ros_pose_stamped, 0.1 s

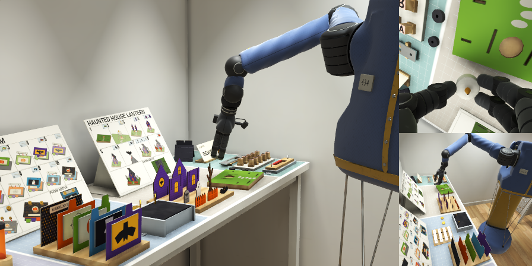R 125 -945 92, 3 -40 -92, 55 77 -32, 29, tips 0 -25 176, 15 27 178, -15 25 178. Base. Camera 1143 1126 551, -41 -90 -17, -91 41 0
pose: {position: {x: 0.1253, y: -0.9455, z: 0.0918}, orientation: {x: 0.279, y: 0.938, z: -0.191, w: 0.072}}
gripper: {position: 0.0286}
thumb: {thumb_x: 0.0000, thumb_y: -0.0252, thumb_z: 0.1761}
index: {index_x: 0.0152, index_y: 0.0265, index_z: 0.1778}
middle: {middle_x: -0.0152, middle_y: 0.0252, middle_z: 0.1775}
base: {forward: 0.0000, left: 0.0000, turn_left: 0.000}

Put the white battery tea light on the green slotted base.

pose: {position: {x: 0.1222, y: -0.9143, z: 0.1082}, orientation: {x: 0.202, y: 0.948, z: -0.236, w: 0.071}}
gripper: {position: 0.0136}
thumb: {thumb_x: 0.0000, thumb_y: -0.0163, thumb_z: 0.1732}
index: {index_x: 0.0152, index_y: 0.0186, index_z: 0.1758}
middle: {middle_x: -0.0152, middle_y: 0.0183, middle_z: 0.1756}
base: {forward: -0.0001, left: 0.0001, turn_left: 0.000}
